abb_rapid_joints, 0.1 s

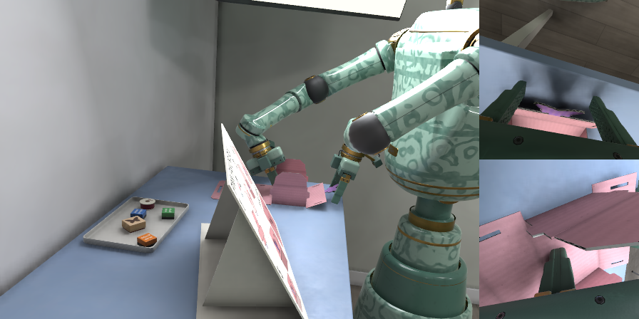R joints 65 15 -86 52 129 -101 -13, 446 -94 17, -47 23 -85, -85 15 50, 0. L joints 61 3 -108 106 69 -105 136, 284 -52 24, 27 -4 -96, 17 99 0, 88. Torso joints 378. Base. Camera 637 1104 467, -5 -96 -29, -100 4 5
T_ROB_R: MoveAbsJ [65.0,14.7,-85.6,51.8,128.5,-101.4,-13.0], vmax, fine, tool0;
T_ROB_R: g_MoveTo 0.0;
T_ROB_L: MoveAbsJ [61.4,3.0,-107.8,106.0,69.4,-104.7,135.6], vmax, fine, tool0;
T_ROB_L: g_MoveTo 88.5;
Set_torso [377.8];
Set_base [0.0,0.0,0.0];

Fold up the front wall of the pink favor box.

T_ROB_R: MoveAbsJ [64.8,14.7,-85.6,51.6,128.3,-101.1,-13.3], vmax, fine, tool0;
T_ROB_R: g_MoveTo 0.2;
T_ROB_L: MoveAbsJ [60.6,3.2,-108.1,104.5,67.6,-103.0,134.1], vmax, fine, tool0;
